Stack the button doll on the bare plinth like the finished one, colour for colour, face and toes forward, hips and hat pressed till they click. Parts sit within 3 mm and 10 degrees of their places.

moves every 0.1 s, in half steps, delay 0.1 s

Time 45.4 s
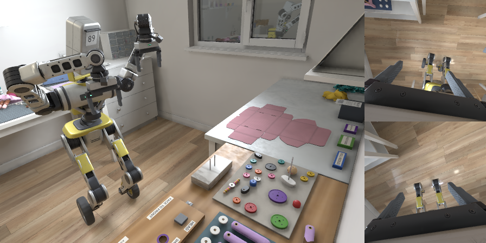C527 R415594472500600500424500434110e347553454 L455568533500600500424500434110e445538600

hold
R500496500 L500496500
R500484500e500484500 L500484500e500484500
R500468500e500466500 L500468500e500466500
R500454500e500456500 L500454500e500456500
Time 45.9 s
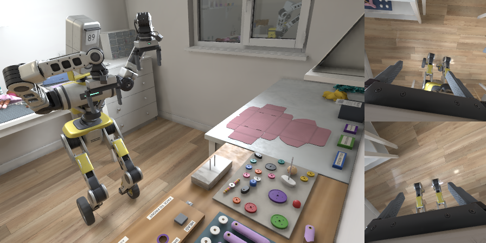C527 R416591472500600500424500434110e347549454 L455565533500600500424500435110e445534600

R500446500e501454502 L500446500e497454497
R500448500e501456502 L500450500e497456497
R500458500e500458500 L500458500e500460500
R500462500e500460500 L500462500e501460502
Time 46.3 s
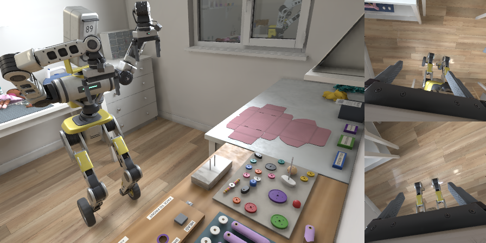C527 R415581472500600500424500435110e347542454 L455555533500600500424500435110e445527600

R500462500e500460500 L500462500e501460502
R500462500e500460500 L500460500e500460500
R500464500e499462498 L500464500e501460502
R500474500e499464496 L500474500e504464505
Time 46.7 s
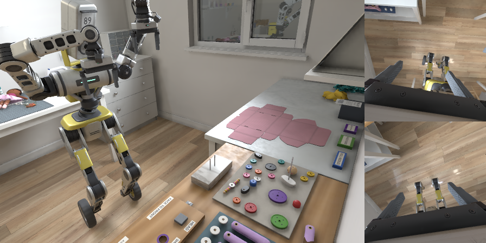C527 R415571472500600500424500434110e347531454 L455545533500600500424500435110e445516600

R500488500 L500488500e503480503
hold
hold
hold
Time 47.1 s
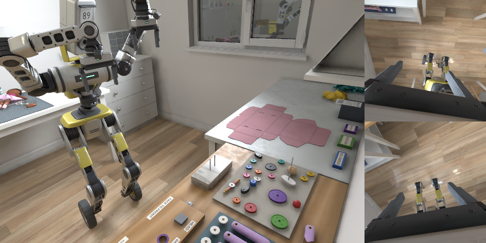C527 R415570472500600500424500434110e347528454 L455544533500600500424500434110e445513601

hold
hold
B504500499
B512500498
B521500497
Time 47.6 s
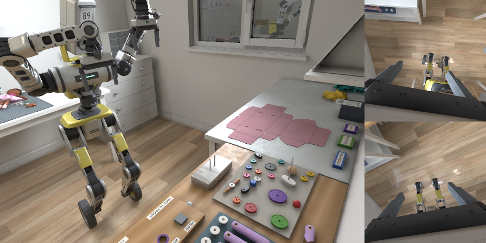C527 R416570471500600500424500435110e348528452 L456544533500600500424500435110e447513599

B530500495
B538500494
B544500493
B550499492
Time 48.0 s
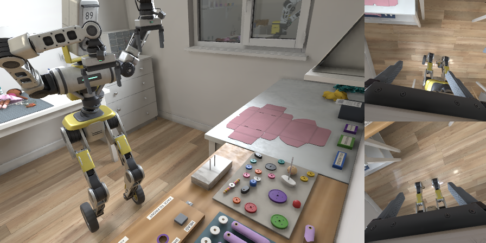C527 R424570460500600500423500436110e356528441 L465544520500600500423500436110e458513585

B556499490
B562499489
B565500489
B568500489
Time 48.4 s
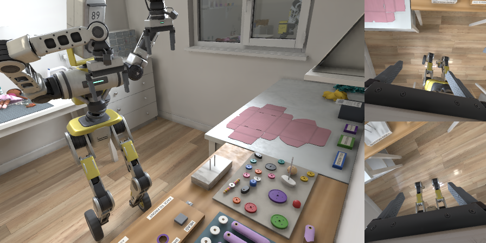C527 R435570441500600500422500438110e366528426 L477544501500600500422500438110e471513568

B569499489
B570499488
B570499488
R500500500 B568499489
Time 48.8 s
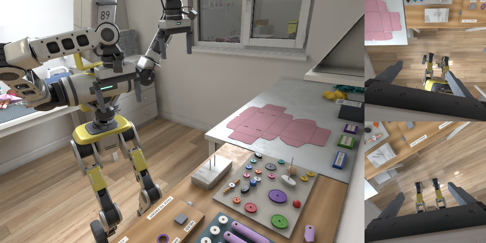C527 R451570416500600500420500441110e381528403 L495544474500600500420500441110e490513541

B565499489
B561500490
B557500491
B552500491
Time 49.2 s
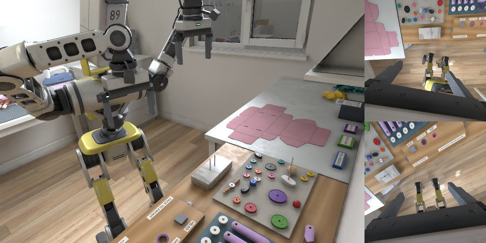C527 R466570388500600500417500444110e397528375 L512544444500600500417500444110e512513509

B545499492
B538499494
B530500495
B522500496
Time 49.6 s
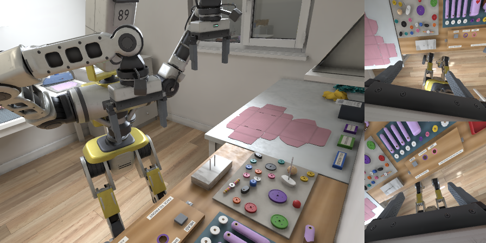C527 R474570372500600500416500445110e403528364 L521544428500600500416500445110e520513496

B514500498
hold
hold
hold
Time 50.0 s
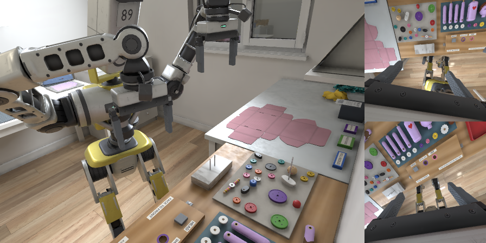C527 R477570366500600500416500446110e406528358 L525544421500600500416500446110e524513490

L501500502 B501500500
L508502503500498500500
L517502510497494499500
L526502522497490499500e502508525
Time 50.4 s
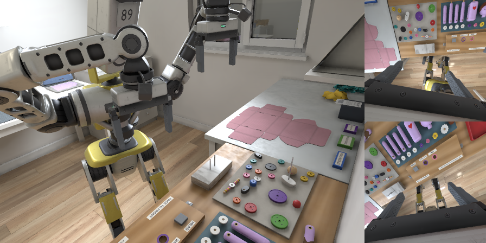C527 R477570366500600500416500446110e406528358 L525544422500600500416500445110e525513490

L537502533496486500500e501512534
L546508540496482500500e506518543
L554514549496478500500e509526550
L557520557494476500500e510532556
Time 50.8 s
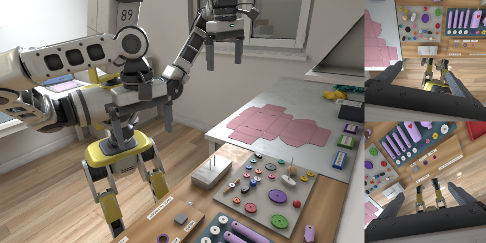C527 R477570366500600500416500446110e406528358 L534545430501600497424498436110e526518500

L560528562493476503500e511542560
L560538564493476505500e513550559
L558550563496476506500e517558558
L552562559497478508500e519564553
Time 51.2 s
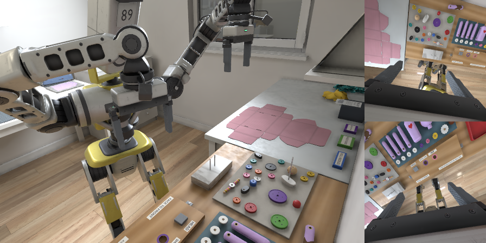C527 R477570366500600500416500446110e406528358 L547553443499600491437492423110e529529513

L544572551497482510500e521572547
L535582540498488512500e525578540
L526588526498492512500e528582527
L517592510498496512500e530584516
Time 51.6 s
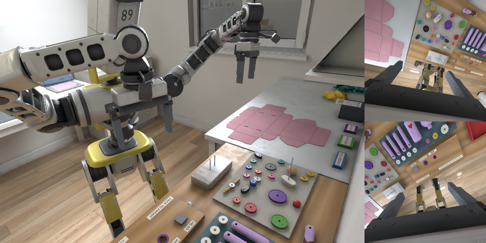C527 R477570366500600500416500446110e406528358 L556569453492599488447486416110e535546521

L507592495500502511500e533582502
L496588480503508507500e536578488
L488582466504512505500e538574476
L480574456503516503500e538564465
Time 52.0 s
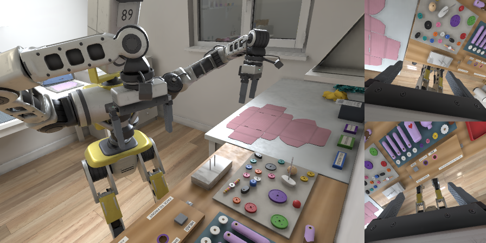C527 R477570366500600500416500446110e406528358 L557589451485598488446482418110e542563520

L475564450503520501500e539552456
L472554447503520497500
L469544445504522494500
Re500500500 L468536448505522491500e527526444
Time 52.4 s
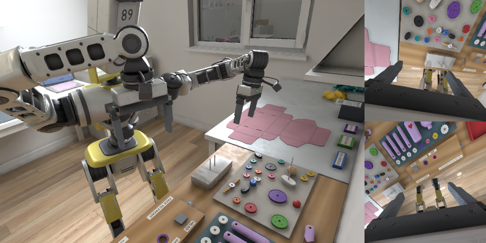C527 R477570366500600500416500446110e406528358 L551602440484599493435484426110e550574509

L472528451504522490500e524514447
L472520453501522487500e522504448
L474518461502520488500e516502455
L479512470502516488500e513498462
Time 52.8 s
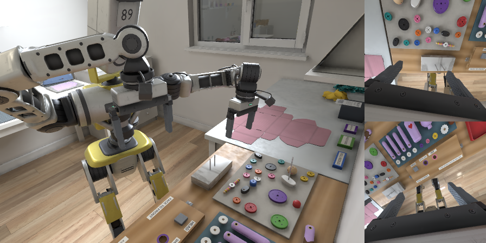C527 R477570366500600500416500446110e406528358 L545608430492600498422492438110e554576498

L483508474502512488500e510496466
L487504479501510491500e508496471
L490502487500508496500e504498483
L495502493501504497500e503498492
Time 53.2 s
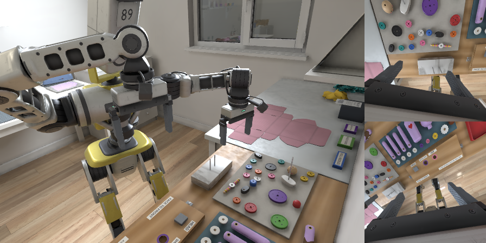C527 R477570366500600500416500446110e406528358 L542609424499600500417499445110e556575492

hold
hold
hold
L502510488500500500460
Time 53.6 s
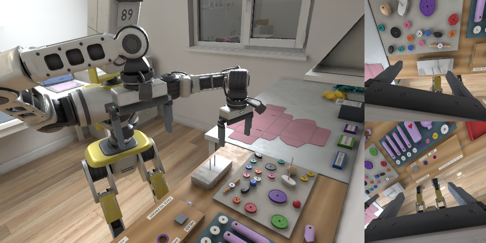C527 R477570366500600500416500446110e406528358 L542609424500600500416500446110e556575492

L506522472500500500460
L509546458500498500460
L511568448500494500474
L512582444500494500500
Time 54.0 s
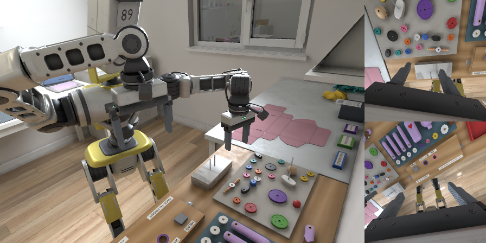C527 R477570366500600500416500446110e406528358 L543615419500600500416500445068e557577487

L511584442497494499500
L512582444497494499500
L511574448
L509556458500498500500
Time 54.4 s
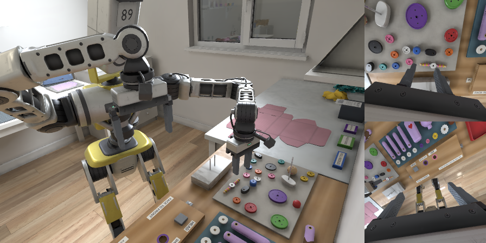C527 R477570366500600500416500446110e406528358 L545632406500600500419500441045e557583477

L508536471
L503516486
L500504496
hold
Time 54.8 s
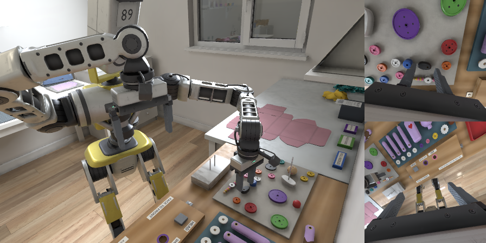C527 R477570366500600500416500446110e406528358 L547641400500600500420500441045e557587471

hold
L503512501500494500500
L503524501500490500500
L502524499500492500500
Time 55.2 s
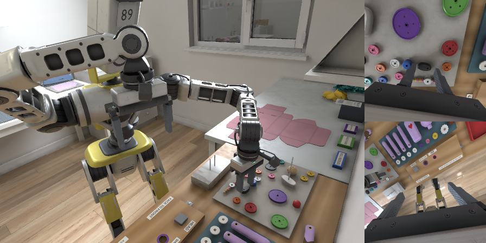C527 R477570366500600500416500446110e406528358 L547644400500600500422500437045e556588471

L499516498
L500508500
L500504500
hold
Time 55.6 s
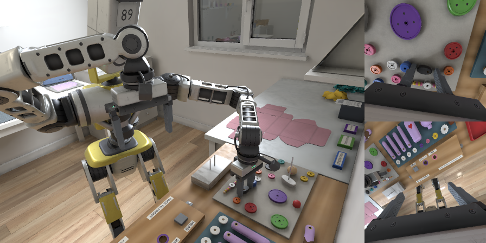C527 R477570366500600500416500446110e406528358 L547646400500600500423500436045e556589471

L500500500500500500460
L500500500500500500460
L500500500500500500464
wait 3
L495482504500492500500
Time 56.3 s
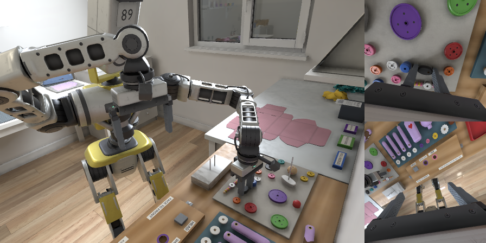C527 R477570366500600500416500446110e406528358 L547646400500600500423500436036e556589471

L491464510500480500500
L483454522500460500500
L474454532500442500500
L470458538500432500500
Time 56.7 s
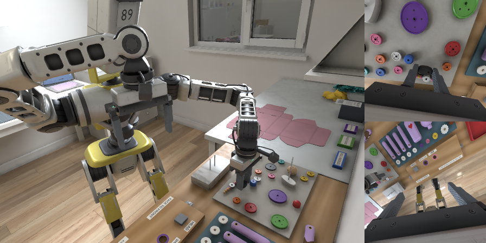C527 R477570366500600500416500446110e406528358 L545640402500600500434500425036e557587473

L470462538500428500500
L470466538501428502500
L472470537501428502500
L472474537500426500500e500484528
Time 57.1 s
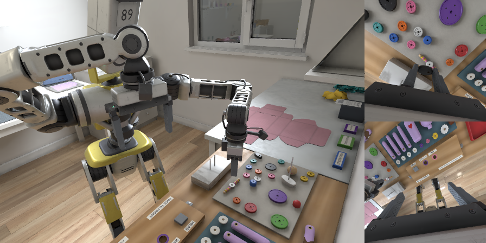C527 R477570366500600500416500446110e406528358 L539631410500600500480500402036e557584480

L470474538500426500500e500482526
L466476539501428502500e499486529
L465478542501428502500e497486525
L465486546501430502500
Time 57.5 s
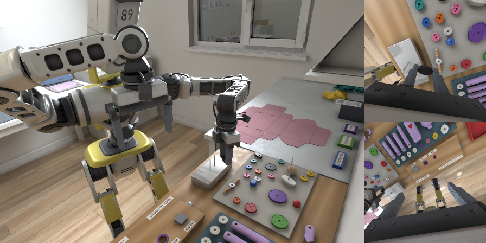C527 R477570366500600500416500446110e406528358 L532625418500600500534499406036e557581486

L465492546500436500500
L468498539500450500500
L477506529501466502500
L488506513501482502500
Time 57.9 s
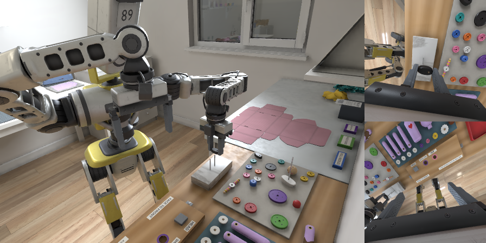C527 R477570366500600500416500446110e406528358 L524624429500600499574499433036e556579493

hold
L500500500
hold
L501500502
L501502502
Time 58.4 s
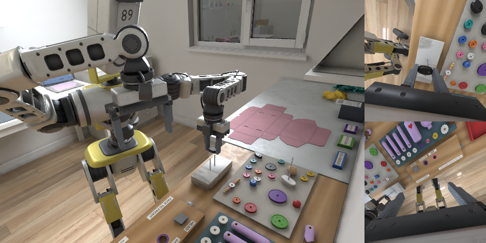C527 R477570366500600500416500446110e406528358 L523624430500600500578500437036e555579493

L501506504500502500500
L501512504
L501518502
L500524500
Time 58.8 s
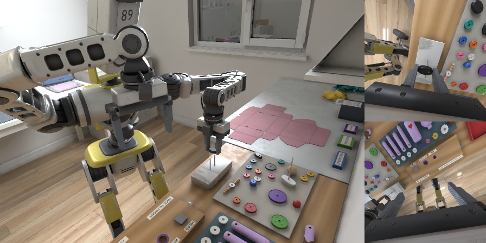C527 R477570366500600500416500446110e406528358 L523626430500600500577500436036e555579495

L500532500
L500546500
L500558500
L499550498
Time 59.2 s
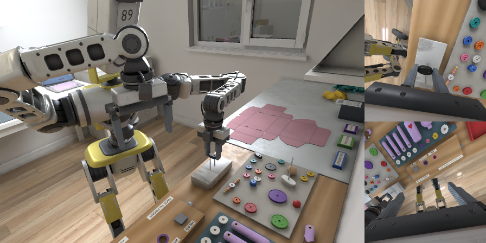C527 R477570366500600500416500446110e406528358 L523633430500600500577500436036e555581495

L500532500
L500516500
hold
hold
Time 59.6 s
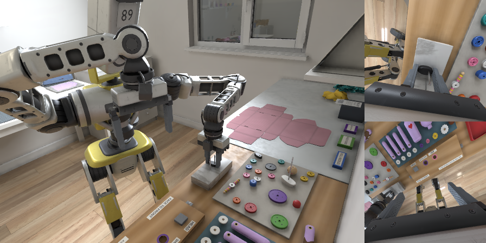C527 R477570366500600500416500446110e406528358 L523641430500600500577500436036e555583495

hold
L500500500500500500510
L500500500500500500509
hold
L500500500
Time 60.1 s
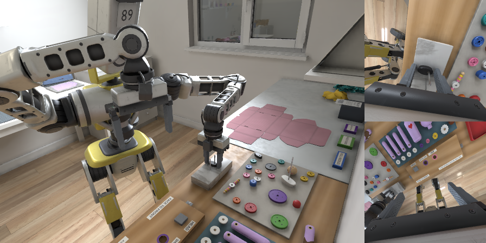C527 R477570366500600500416500446110e406528358 L523641430500600500577500436045e555583495

L502490499
L504474500500502500500
L520464507500508500500
L548462517500514500500
